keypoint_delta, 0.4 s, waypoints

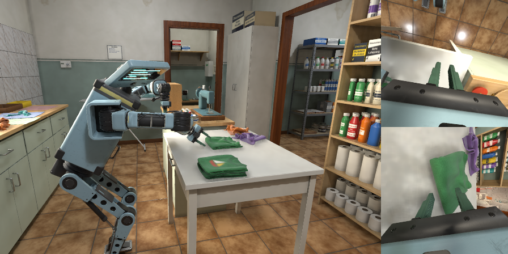R 108 434 1345, 79 58 19, 56 -82 13, 52. L -181 316 1532, 1 100 0, -23 0 97, 20. Base. Camera 1291, 0 25 97, 100 -1 0

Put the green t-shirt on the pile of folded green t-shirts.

R537499508500500502500500503 L500500500 B500500500
